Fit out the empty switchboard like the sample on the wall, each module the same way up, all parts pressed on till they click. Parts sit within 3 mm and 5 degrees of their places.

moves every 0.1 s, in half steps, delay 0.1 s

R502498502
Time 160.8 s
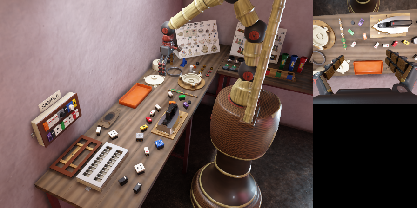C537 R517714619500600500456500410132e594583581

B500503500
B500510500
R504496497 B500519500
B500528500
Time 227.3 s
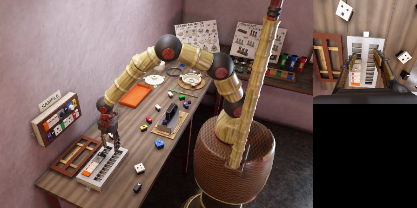C537 R441758497499600500596501471058e514614492

R631492543502456498500
R631492541502456498500
R631492541502456498500
R631492543502456498500
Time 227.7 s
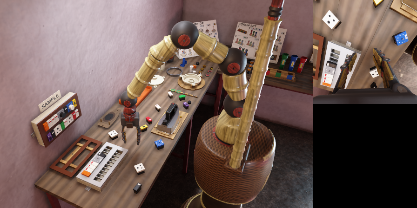C537 R472756507499600500600501508058e533600498

R629492541500456498500
R623494540500458498500
R603504534502466498500
R579516525502474498500
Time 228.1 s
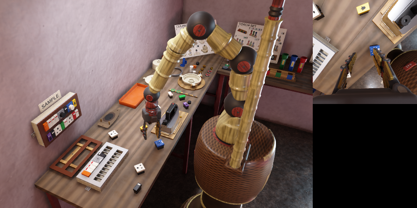C537 R495755514499600499594502535058e545594501

R544524516502484498500
R518526507
R504516501
hold
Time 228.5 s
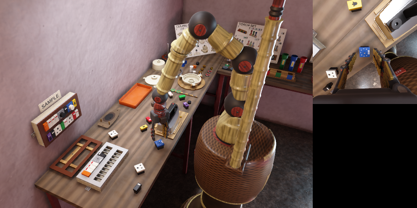C537 R503761516500600500590500544058e545596504

hold
hold
R502520500
R500542500
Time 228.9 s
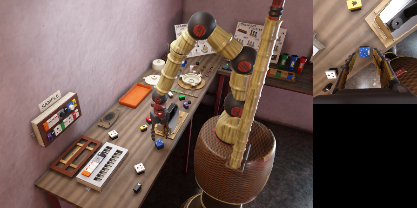C537 R503761516500600500590500544058e546596503

R500544500500502500500
R500532500500502500475
R502518500
R504506499
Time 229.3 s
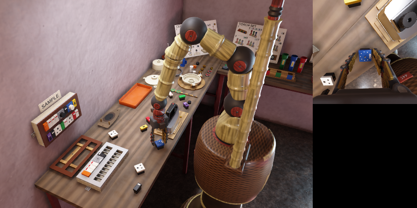C537 R503770516500600500590500543058e539602505

R504500499
hold
hold
hold
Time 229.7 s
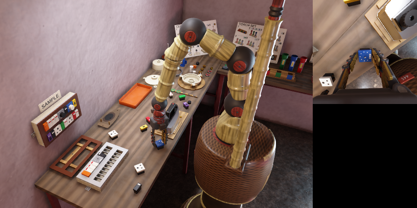C537 R503771516500600500590500543048e538603506

hold
hold
R500474500
R491450498500504500500
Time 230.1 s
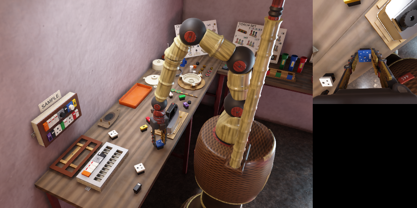C537 R503771516500600500590500543044e538603506

R459440490500516500500
R425448481500528500500
R393462475498536500500
R378476470498542500500
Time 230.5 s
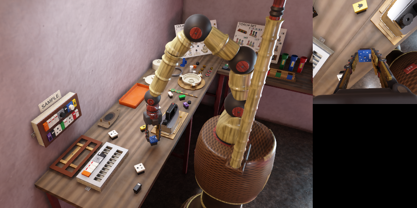C537 R491760513500600501596500529043e541597502

R373482469498546500500
R373484469498546502500
R375482468499544504500
R377482468501544504500
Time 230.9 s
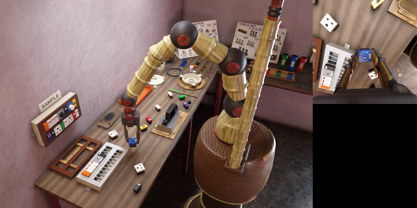C537 R463757506501600500600499496043e529603498

R379484469500544502500
R386488472498542502500
R404498479498534502500
R429506484499526504500
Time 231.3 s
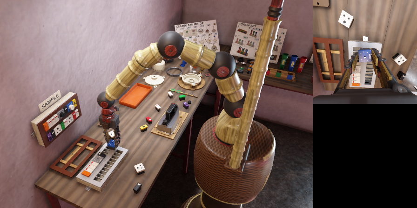C537 R437755500501600500594499465043e516611494

R463516491499514504500
R489518496500506502500
R502512500
hold
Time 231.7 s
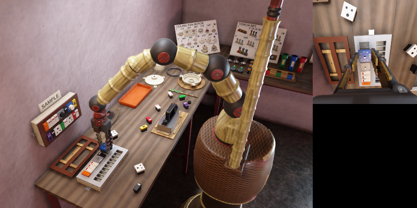C537 R430759498501600500590500456043e510618493

hold
R502502502
R502506502
R502512502
R502514502
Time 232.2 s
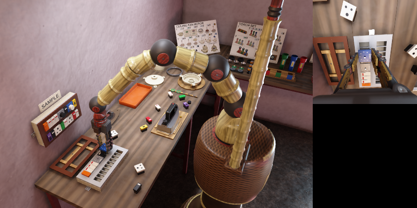C537 R430761498501600500590500456043e508620493

R502518502
R502518502
R504520501
R504526501
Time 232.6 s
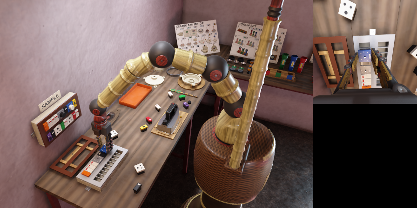C537 R430764498500600500590500456043e507622493

R504528501500500500500
R504528501
R504532501
R504532501
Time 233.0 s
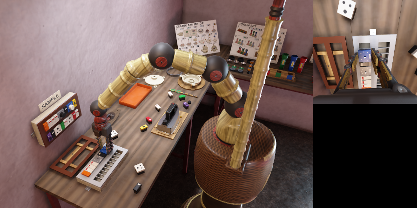C537 R430766498500600500590500457043e505624494

hold
hold
R504512501
R504502501
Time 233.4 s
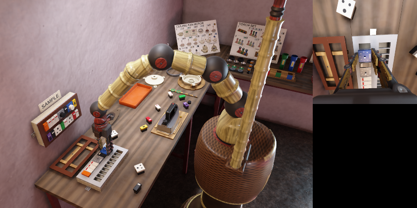C537 R430767498500600500590500457043e505625493

R504496501
R504494501
hold
hold
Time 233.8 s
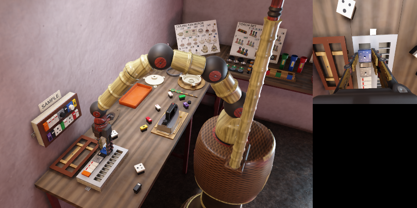C537 R430767498500600500590500457043e506624493

hold
hold
R504494501500500500515
R504496501
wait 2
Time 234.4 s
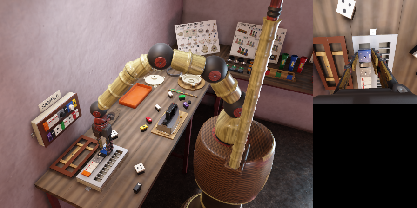C537 R430767498500600500590500457043e506623493

hold
hold
hold
hold
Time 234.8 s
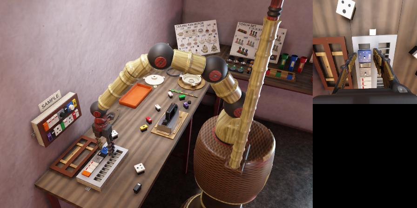C537 R430767498500600500590500456058e506623493

R505476503500504500500
R512454510500512500500
R532448528498534502500
R555460550498558500500
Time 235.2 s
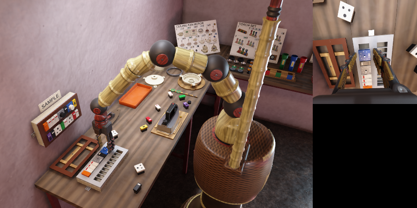C537 R431761499500600500587500450058e508620494

R569474566500574500500
R571482569500582500500
R575486568500586498500
R576484570500586498500
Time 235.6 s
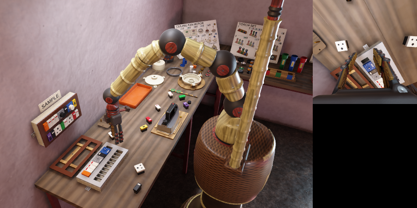C537 R446757513499600500547500412058e518611500

R576484570500586500500
R578486570500586500500
R578486570500586498500
R574484571500586498500
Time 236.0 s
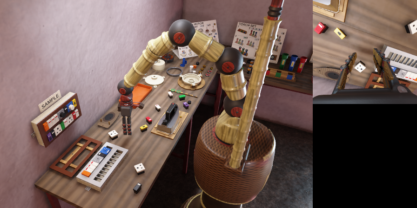C537 R462754528499600500484499401058e528605507

R573486567502582498500
R568488562502576498500
R558490554500564498500
R545498542500552500500
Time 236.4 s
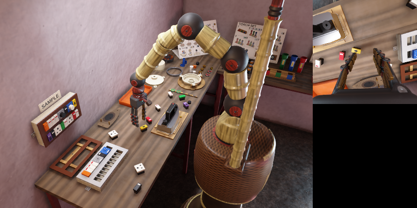C537 R476752542500600500431499427058e537600514

R530524529502534500500
R518544517502520498500
R508544509
R502530502
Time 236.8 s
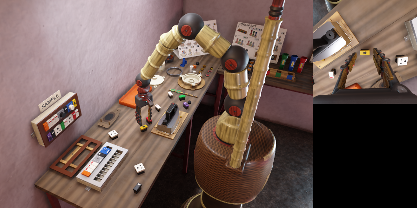C537 R482758547500600500416500445058e537602518

R504512499
R504502499500500502500
hold
hold
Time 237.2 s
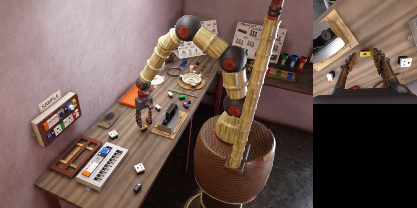C537 R482761547500600500416500445058e535604519

R502520500
R502540500
R502544500
R500532500500500500475
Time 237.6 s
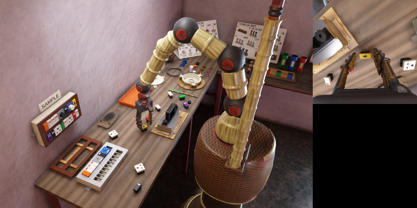C537 R482768547500600500416500445058e531609521

R502518500
R504506499
hold
hold
